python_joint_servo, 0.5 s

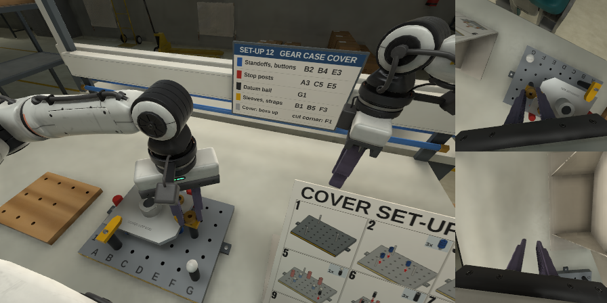R joints 106 22 -99 83 -75 89 -21, 502 -89 169, 0 0 -100, -99 16 0, 27. L joints 80 52 -75 133 91 -100 -64, 326 189 110, 0 0 -100, -60 80 0, 27. Torso joints 374. Base. Camera 148 31 500, 69 27 -67, 37 -93 0
right.servo_j([1.850, 0.381, -1.724, 1.448, -1.311, 1.558, -0.364])
right.gripper.move(0.027)
left.servo_j([1.398, 0.916, -1.302, 2.318, 1.580, -1.740, -1.111])
left.gripper.move(0.027)
torso.move(0.374)
base.move(0.000, 0.000, 0.000)

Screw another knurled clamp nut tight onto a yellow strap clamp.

right.servo_j([1.848, 0.382, -1.726, 1.451, -1.313, 1.555, -0.363])
left.servo_j([1.392, 0.913, -1.301, 2.321, 1.573, -1.737, -2.241])
left.gripper.move(0.000)
torso.move(0.375)
